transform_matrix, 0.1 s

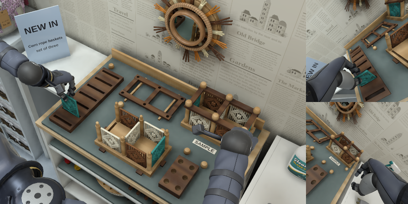R 568 -396 1017, 1 0 -100, 96 26 1, 9, tips 15 30 124, 15 64 125, 6 44 74, -10 40 66, -21 39 59. L 426 194 924, 0 0 -100, -99 -15 0, 3, tips 15 -37 125, 24 -55 126, 7 -56 125, -10 -40 63, -21 -39 57. Base. Camera -23 -618 1931, 48 43 -76, 68 -74 1
right matrix: -0.263 0.965 0.008 0.568 0.965 0.263 0.002 -0.396 0.000 0.009 -1.000 1.017; gripper: 0.009; thumb: 0.015 0.030 0.124; index: 0.015 0.064 0.125; middle: 0.006 0.044 0.074; ring: -0.010 0.040 0.066; little: -0.021 0.039 0.059
left matrix: 0.146 -0.989 0.002 0.426 -0.989 -0.146 -0.002 0.194 0.002 -0.001 -1.000 0.924; gripper: 0.003; thumb: 0.015 -0.037 0.125; index: 0.024 -0.055 0.126; middle: 0.007 -0.056 0.125; ring: -0.010 -0.040 0.063; little: -0.021 -0.039 0.057
base: 0.000 0.000 0.000

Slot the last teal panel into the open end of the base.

right matrix: -0.263 0.965 0.009 0.568 0.965 0.263 0.002 -0.397 0.000 0.009 -1.000 1.017; index: 0.015 0.063 0.125; middle: 0.006 0.043 0.074
left matrix: 0.086 -0.996 0.001 0.427 -0.996 -0.086 -0.002 0.189 0.002 -0.001 -1.000 0.946; gripper: 0.000; thumb: 0.017 -0.051 0.120; index: 0.022 -0.046 0.123; middle: 0.006 -0.050 0.123; ring: -0.010 -0.040 0.061; little: -0.020 -0.040 0.056
